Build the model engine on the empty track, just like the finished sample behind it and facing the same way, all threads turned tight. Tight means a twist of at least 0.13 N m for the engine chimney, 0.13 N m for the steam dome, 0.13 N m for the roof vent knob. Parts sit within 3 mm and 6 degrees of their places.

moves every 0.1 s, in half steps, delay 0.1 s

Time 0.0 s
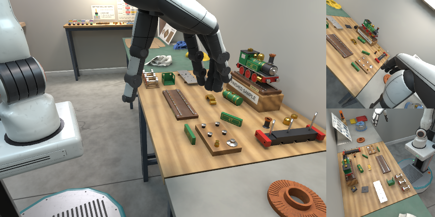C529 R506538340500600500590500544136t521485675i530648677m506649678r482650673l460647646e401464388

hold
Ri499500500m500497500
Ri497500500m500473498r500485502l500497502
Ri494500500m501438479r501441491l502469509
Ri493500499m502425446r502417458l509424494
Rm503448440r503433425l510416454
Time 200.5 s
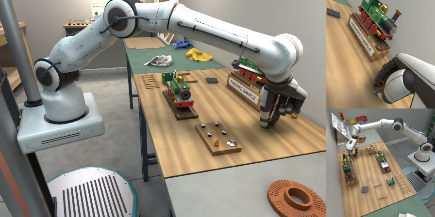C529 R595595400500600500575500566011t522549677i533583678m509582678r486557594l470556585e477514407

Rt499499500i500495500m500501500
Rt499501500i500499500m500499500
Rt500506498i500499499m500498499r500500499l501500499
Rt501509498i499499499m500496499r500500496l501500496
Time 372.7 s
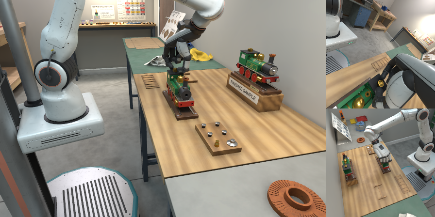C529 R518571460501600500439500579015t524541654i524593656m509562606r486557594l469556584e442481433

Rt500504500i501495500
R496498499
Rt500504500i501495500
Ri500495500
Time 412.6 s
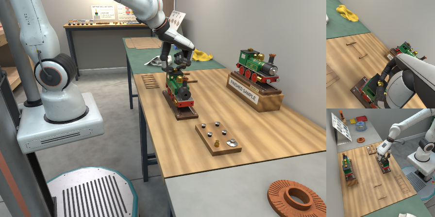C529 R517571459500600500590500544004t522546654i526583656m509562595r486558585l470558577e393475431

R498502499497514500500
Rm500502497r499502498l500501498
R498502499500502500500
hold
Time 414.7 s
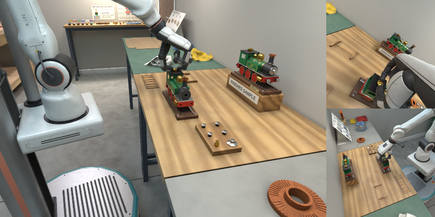C529 R517571458500600500598500518005t523546654i526582656m509564589r486561580l469559572e389475429

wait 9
Rt504510496i502491496
Rt500502499i500498499
Rt500499500i500501500
Rt500499500
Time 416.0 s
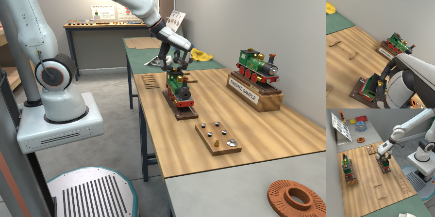C529 R517571458500600500598500518007t523545654i526583656m509564589r486561580l469559572e390475429

Rt501498500i500502500
Rt501498500i499502500
Rt501494500i499508500m500499505r500499502l501498503
Rt501495500i498510501m500499508r500495505l500498505
Rt500497501i498509502m500500508r500497508l501497505
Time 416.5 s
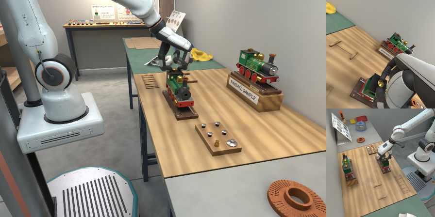C529 R517572458500600500598500518012t523542654i525587655m509563590r486560580l469559573e390475429

Rt500499501i498506502m500500509l501498506
R500500500500496500500t500501500i499505502m500499507r500500504l501500505
R500502500500490500500t501502500m500499506r500500503l500500504
R501502498500482500500i499502502r500500503l501500503
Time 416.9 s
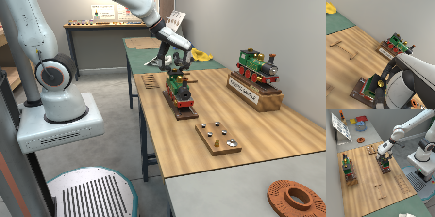C529 R517571458500600500598500519018t524539655i524594656m509562602r486557588l469556580e389475429

R500502497500476500500r500500503l501500502
R500502500499472502500r500500503l501500502
R500502500500468503500i500500501
R500504500502466501500i500499501
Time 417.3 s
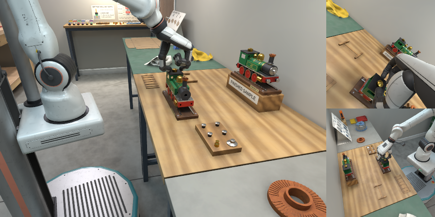C529 R517571458500600499592500538017t525540655i524595657m509562605r486557593l470556584e392475430

R500504500502464501500
R500502500500464500500i500498501
R502504501500466500500
R500504500502474501500
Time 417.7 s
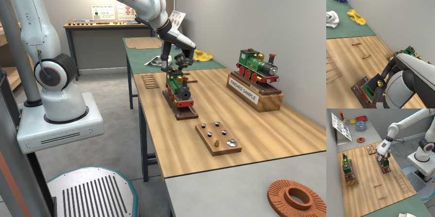C529 R517571458501600499581500559016t525540655i524594657m509562605r486557593l470556584e396474431

Ri500499501
hold
hold
hold
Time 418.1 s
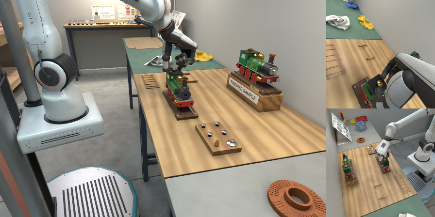C529 R518571459500600500574499567015t525541655i524593657m509562605r486557593l470556584e399474432

R498504499499498502500t500504500i501495500
Ri501494500
Rt500504500
Rt500503500i500495500
Rt500497500i500496501
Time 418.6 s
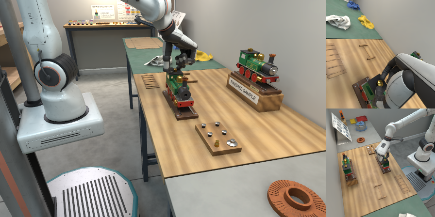C529 R517571459500600500573500568008t525544655i525587656m509562605r486557593l470556584e399474432

Ri500496501
Rt500503499i500498499
R498504499t501511496i502493496m500500496r500501497l500500497
R498504499498508499500t501516494i502488493m500500495r500500496l501500496
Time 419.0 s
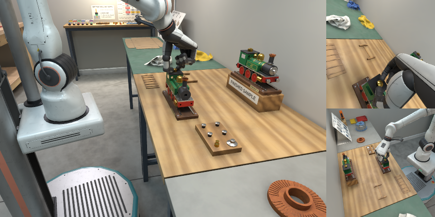C529 R517572459500600500573500568006t525545654i526584655m509562604r486557592l470556584e400474432

R498502499498516499500t501515494i502487494m500500495r500500496
R498500499500522500500t502515494i503486494m500500495r500500496l501501496
R498500499500526500500i503486494m500500496r500500496
R498502499500526500500m500500496r500501496l501501497
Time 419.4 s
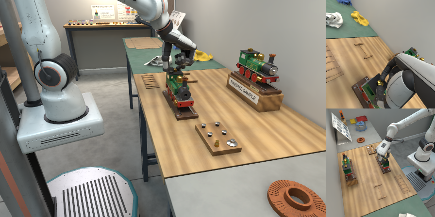C529 R517572458500600500583500556004t523547653i527583655m509562597r486557587l470557578e396474431

R499502502498524499500m500500496r500501496l500501497
R500502500498522499500m500500496r500501496l500501497
R498502499500522500500t505515494m500500496r499501496l500501497
R498502499500518500500
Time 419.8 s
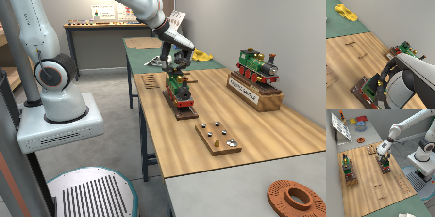C529 R517572458500600500591500542004t522547653i527583655m509562592r486558583l470558575e393475431

R497502500498514499500m500502498r499502498l500501498
R499502502498508499500
hold
Rt506515494m500501499r500502499
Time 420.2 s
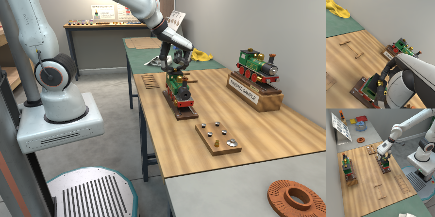C529 R517572458500600500594500535005t522547653i527583656m509564590r486560580l469559573e391475430

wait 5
Rt507515494
R499502502499502502500
R499502502499506502500
R499502502500508500500
R497502500500510500500
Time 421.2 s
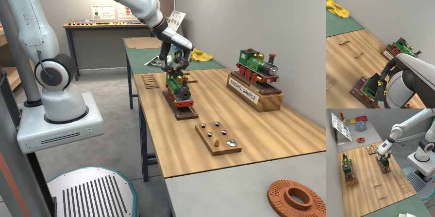C529 R517572458500600499594500533005t522547654i527583656m509564589r486561580l469559572e391475430

R498504499500514500500
R500504500500514500500
R500504500500510500500
hold
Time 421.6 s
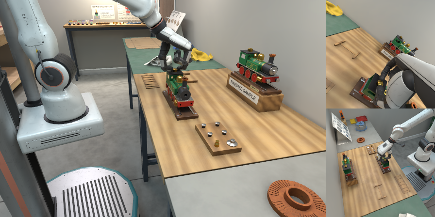C529 R517571458500600500597500525005t523547653i527583656m509564589r486561580l469559572e390475429

Rt507515495i501486493
hold
hold
R498504499
